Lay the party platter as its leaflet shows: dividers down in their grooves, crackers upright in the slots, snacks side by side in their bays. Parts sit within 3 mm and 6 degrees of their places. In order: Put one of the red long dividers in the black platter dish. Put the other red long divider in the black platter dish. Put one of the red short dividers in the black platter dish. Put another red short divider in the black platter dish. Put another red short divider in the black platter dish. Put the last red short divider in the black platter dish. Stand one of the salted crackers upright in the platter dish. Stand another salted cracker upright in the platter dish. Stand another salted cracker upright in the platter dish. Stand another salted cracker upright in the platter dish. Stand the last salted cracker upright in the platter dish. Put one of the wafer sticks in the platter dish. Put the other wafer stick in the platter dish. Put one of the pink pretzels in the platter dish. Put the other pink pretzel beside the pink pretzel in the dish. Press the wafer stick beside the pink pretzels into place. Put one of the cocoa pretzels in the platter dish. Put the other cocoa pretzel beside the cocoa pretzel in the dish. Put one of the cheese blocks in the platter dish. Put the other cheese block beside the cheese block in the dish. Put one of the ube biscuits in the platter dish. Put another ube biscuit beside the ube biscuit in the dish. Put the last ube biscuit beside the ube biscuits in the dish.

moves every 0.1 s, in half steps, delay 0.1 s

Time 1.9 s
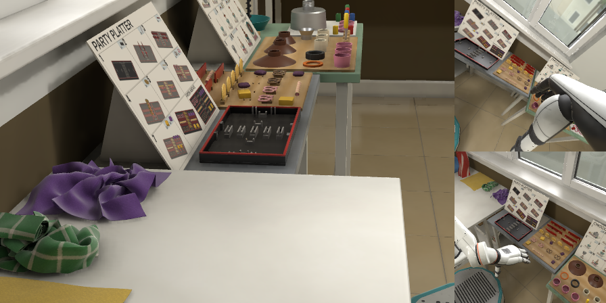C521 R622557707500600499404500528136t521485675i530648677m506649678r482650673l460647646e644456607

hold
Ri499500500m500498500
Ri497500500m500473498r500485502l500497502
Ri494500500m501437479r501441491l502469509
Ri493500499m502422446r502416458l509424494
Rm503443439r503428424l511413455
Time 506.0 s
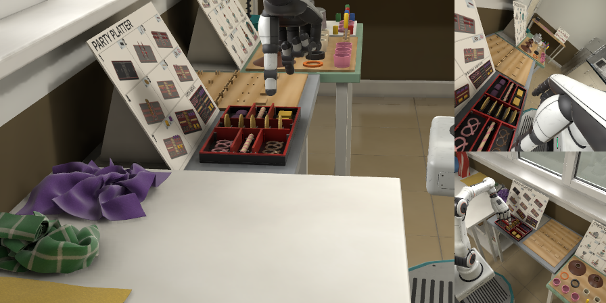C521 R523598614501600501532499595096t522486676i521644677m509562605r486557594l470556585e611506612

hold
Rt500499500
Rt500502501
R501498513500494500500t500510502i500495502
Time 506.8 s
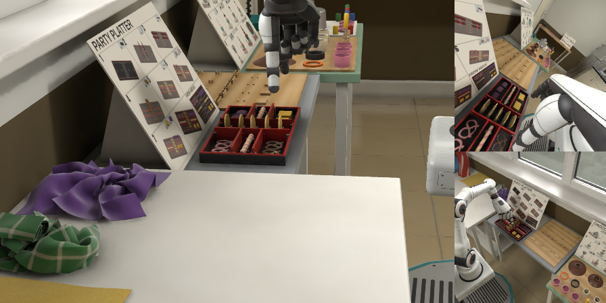C521 R523598619501600500520499598085t521493677i521636680m509562605r486557594l470556585e615505614

R499510538502462501500i500500499
R499510535502462501500i500503498
R499512535501462503500t500501499i500505498
R499512535501462503500t500503500i500506498
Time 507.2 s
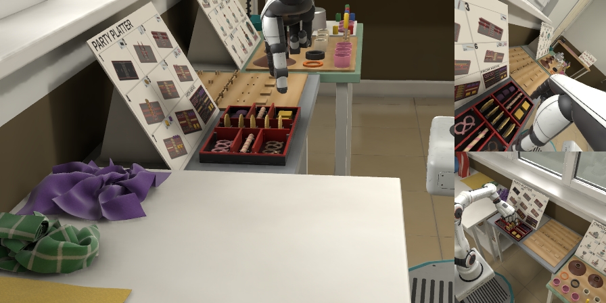C521 R522601627502600500491500600082t522494677i522632681m509562605r486557594l470556585e624503618

R499510535501464503500t500504500i500507498
R501512536501464503500t500504500i500511498
R498512539501464503500t500504500
R499512542502470501500t500504500
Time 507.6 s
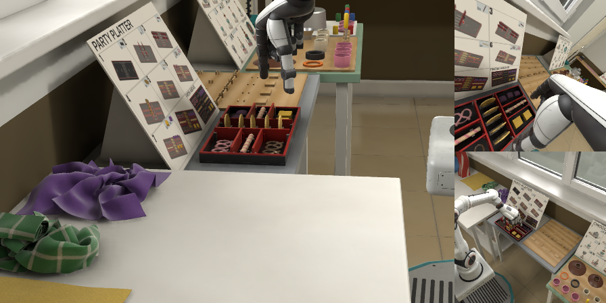C521 R522604634501600500464500593079t522498677i522635680m509562605r486557594l470556585e633502620

R500512545502478501500t500504500
R499510535501488503500t500503500
Rt500503499
Rt500503499
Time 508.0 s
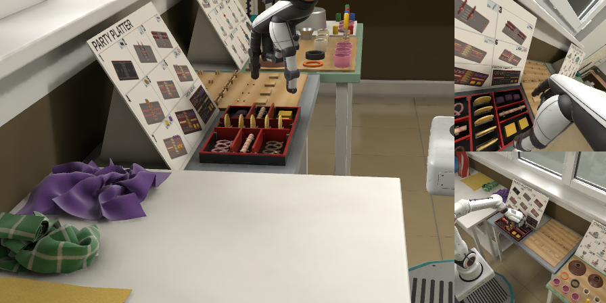C521 R521607643501600500448501585078t522503677i522643678m509562605r486557594l470556585e637502621

Rt500504500
Rt499506500
Rt499506500
hold
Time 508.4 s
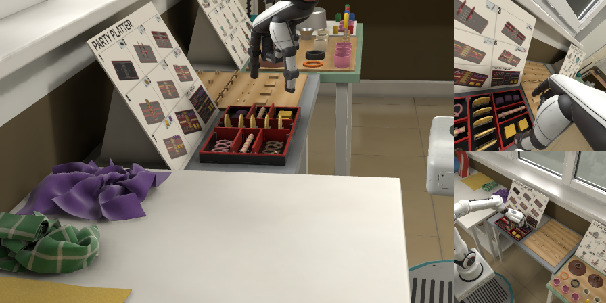C521 R521607643500600501448500585074t522507677i522643678m509562605r486557594l470556585e637502621

R499500502t500504500
Rt500504500
Rt500504500
Rt500504500
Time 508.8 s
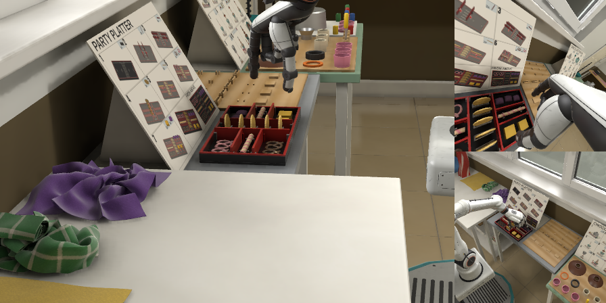C521 R521607643501600501448500585068t521513676i522643678m509562605r486557594l470556585e637502621

Rt500503500
Rt500503500
Rt500503500
hold
Rt500502500
Rt500502500
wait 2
Rt500501500
Rt500501500
hold
Rt500499500i500495501
Rt500507500i500487503m500500497r500500497l500500498
Rt500501500i500495500m500500501r500499500l501500500
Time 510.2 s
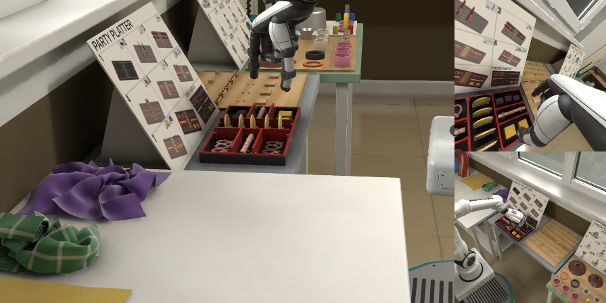C521 R521607643500600501448500585060t522521676i522642678m509562605r486557594l470556585e637502621

Rt500501500i500498499m500500501r500500501l500500501
Rt499500500l500500501
Rt500501500i500498499
Ri500495500
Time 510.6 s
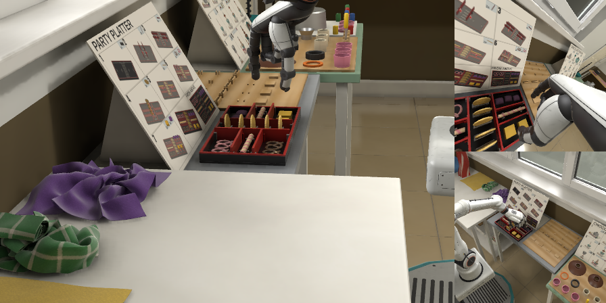C521 R521607643500600501448500585054t521523676i522635678m509562605r486557594l470555585e637502621

Rt500501500i499494500
Rt500501500i499494500
Ri500495500
Rt500501500i500495500
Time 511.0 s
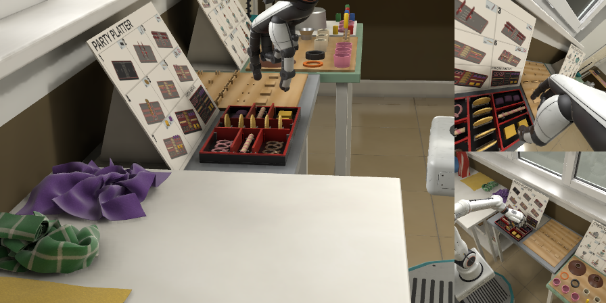C521 R521607643500600501448500585049t521524676i521627678m509562605r486557594l470556585e637502621

Rt500501500i500495500
Ri500495500
Rt500497500i500495500
Ri500495500
Ri500495500
Ri500495500
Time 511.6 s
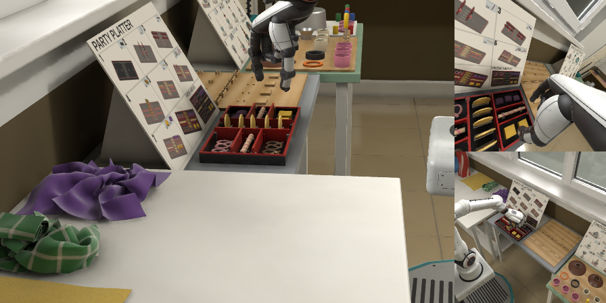C521 R521607643500600501448500585046t521523676i521618678m509562605r486557594l470556585e637502621

Rt500499500i500495500
R496496502i500495500
R480486506i500495500
R467488507i500495500
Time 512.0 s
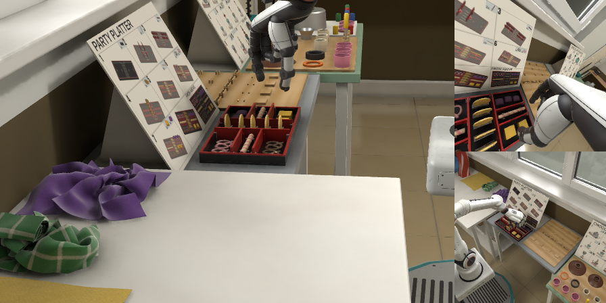C521 R520607643501600501448500585044t521521676i521612678m509562605r486557594l470556585e637502621

R471520505i500495500
R483552504i500495500
R492560502i500495500
R496552502i500495500
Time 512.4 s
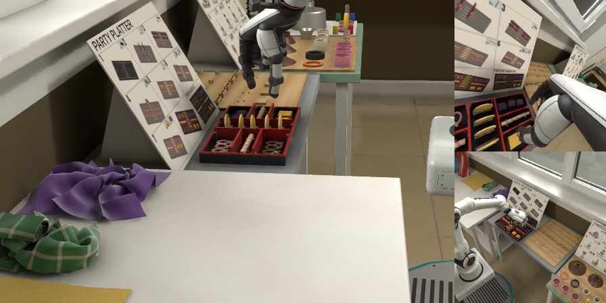C521 R514613644501600501448500585041t521521676i521606678m509562605r486557594l470556585e629502620

R497536501i500495500
R499522502i500495500
Ri500495500
R502502501i500495500
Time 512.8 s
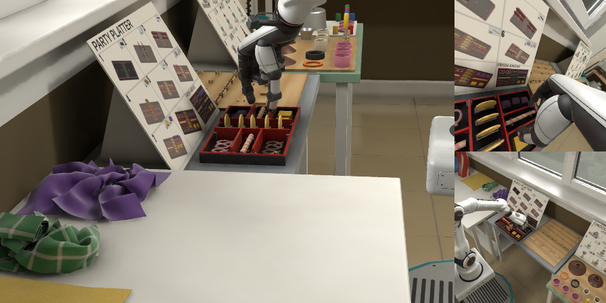C521 R513620645501600501448500585039t521521676i522601678m509562605r486557594l470556585e624503620

Ri500495500
Ri499495500
Ri499495500
Ri500495500
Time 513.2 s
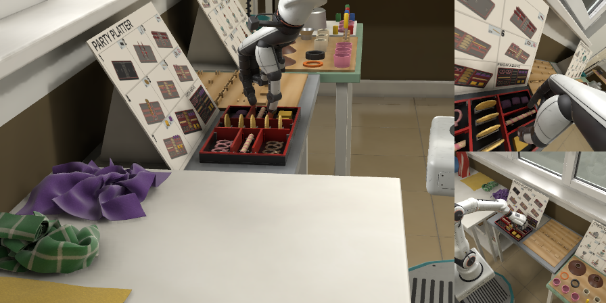C521 R513620645500600501448500585036t521521676i521595678m509562605r486557594l470556585e624503620

Ri500494500
Ri500494500
Ri500494500
Ri501494500
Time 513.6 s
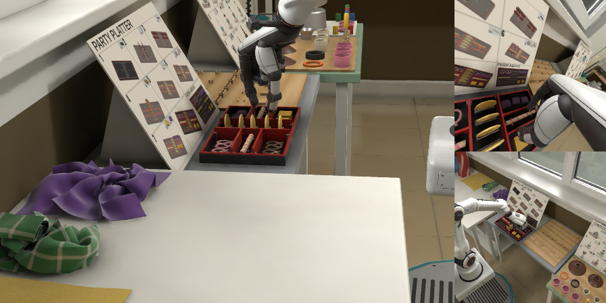C521 R513620645500600501448500585033t521521676i522588678m509562605r486557594l470556585e624503620

Ri501494500
Ri501494500
Rt500508500i500495499r500500499
Rt501519498i502487495m500500496r500500496l501500497
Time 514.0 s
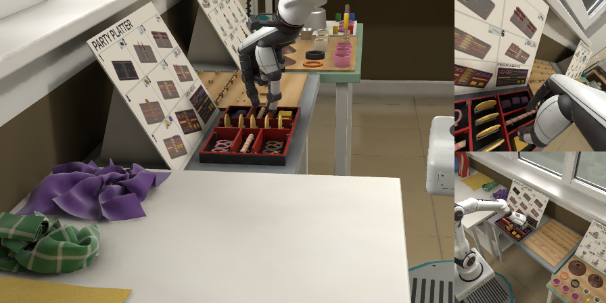C521 R513620645500600501448500585029t521521676i523581679m509562605r486557594l470556585e624503620

Rt500506500i500499500m499500500r499500500l501500500
Rt500505500m500500501r500500501
Rt499502501l500500502
hold
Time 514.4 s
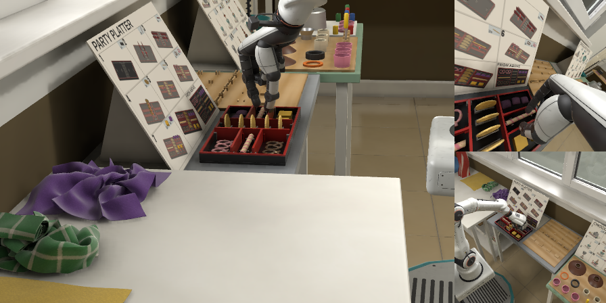C521 R513620645500600501448500585017t521532676i523579678m509562605r486557594l470555584e624503620

Rt500506500
Rt500507500
Rt500506500
Rt500506500
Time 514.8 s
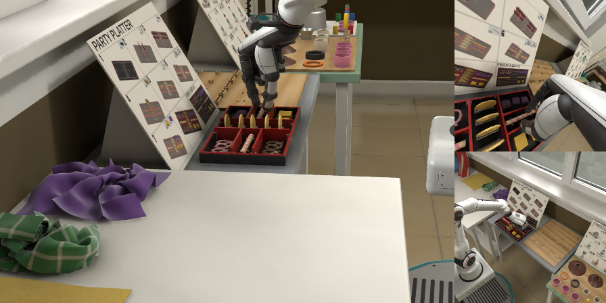C521 R513620645500600501448500585009t521540676i523579678m509562606r486557594l470556585e624503620

Rt500505500
Rt500505500
Rt500505500
Rt500505500
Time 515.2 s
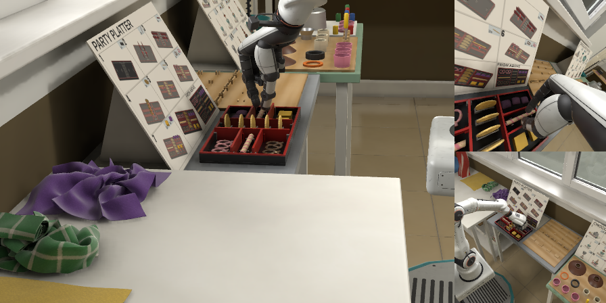C521 R513620645500600501448500585003t521546676i523579678m509562606r486557594l470556585e624503620

Rt500505500
Rt500505500
R502498501t500503499i501496499
R502492501t501511497i502487496m500500496r500500497l500500497
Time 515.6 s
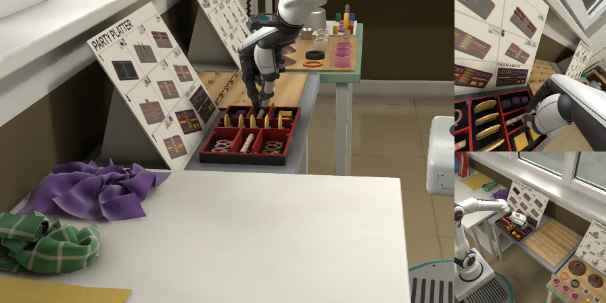C521 R513620645500600501448500585000t522552676i523579678m509562606r486557594l470556585e624503620

R502486501t500501500i500501500m499500500r499500500l501500500
Rt500504499i500497499m500500499r500500499l500500499
Rt500510497i501492497m500500496r500501496l501501497
Rt499499501i499503501m500500501r500500501l500500501
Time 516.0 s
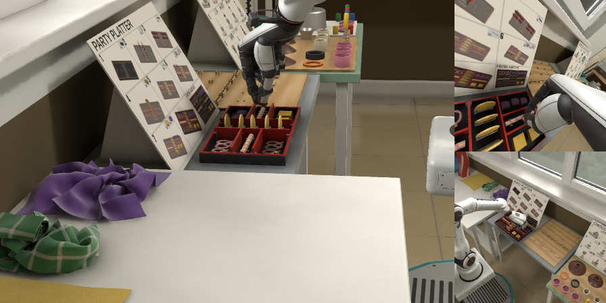C521 R513618645500600501448500585000t522556675i523575677m509562604r486557593l470556584e625503620

hold
Rt500497501m500500503r500500503l500500502
Rm500500501r500500501l500500501
hold
hold
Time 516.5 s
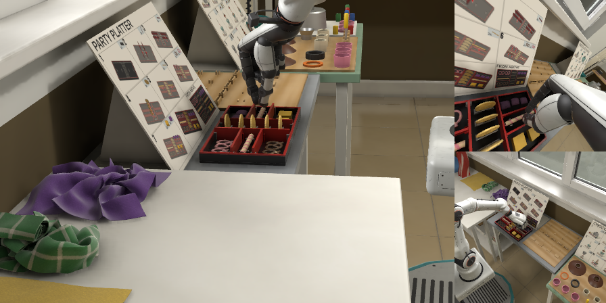C521 R513618645500600501448500585000t521554676i523579678m509562605r486557594l470556585e625503620

hold
Rl501500500
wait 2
R502514501
R502528501
R502528501
R500516500
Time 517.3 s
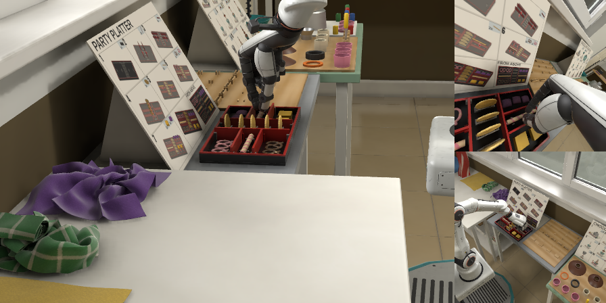C521 R513623645501600501448500585000t521554676i523579678m509562605r486557594l470556585e623503620

hold
hold
hold
R502500501
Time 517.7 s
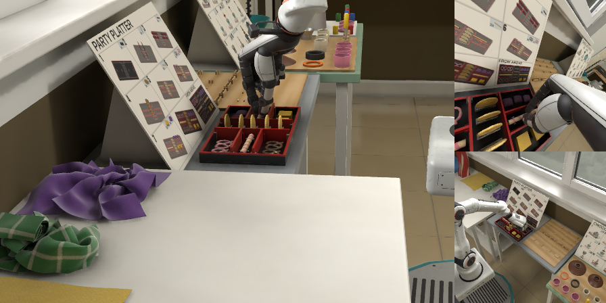C521 R513624645500600501448500585000t521554676i523579678m509562605r486557594l470556585e621503620

R501500498
R500500496
R500498496
hold
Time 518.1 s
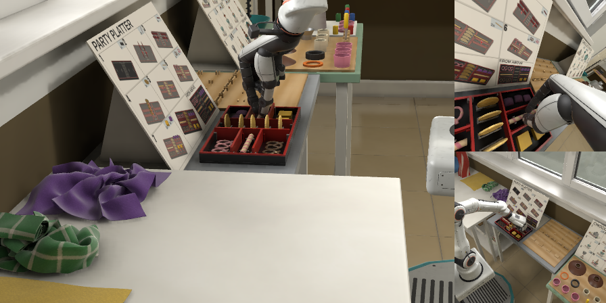C521 R513624644500600501448500585000t521554676i523579678m509562605r486557594l470556585e621503620

hold
hold
R502488501
R502476501
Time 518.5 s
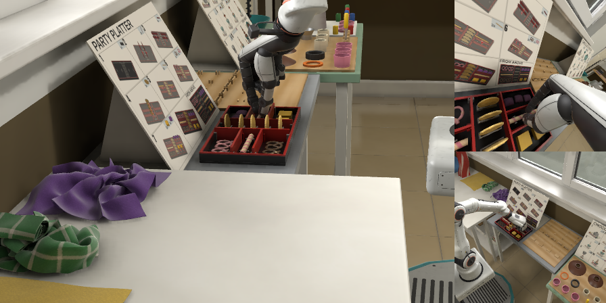C521 R513624644501600501448500585000t521554676i523579678m509562605r486557594l470556585e621503620

R500474500
R500480500
R500488500
R502496501
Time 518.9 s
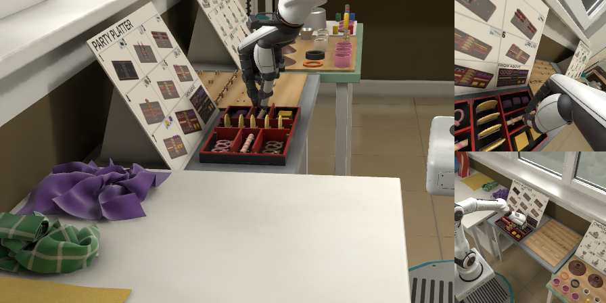C521 R513619644500600501448500585000t521554676i523579678m509562605r486557594l470556585e624503620

hold
hold
R486494503500488500500
R470490507500474500500
R467492507500466500500
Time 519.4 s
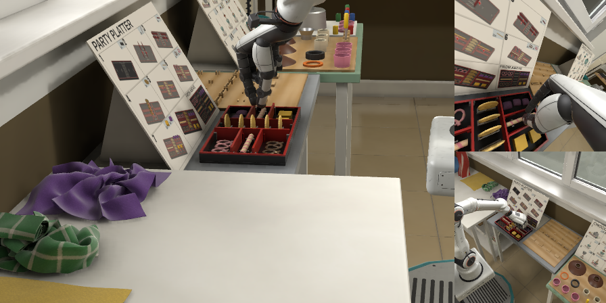C521 R511618644501600501442500582000t521554676i523579678m509562605r486557594l470556585e624503620

R471496508499464502500
R475498505499462502500
R478500505501462503500
R482500505501462503500
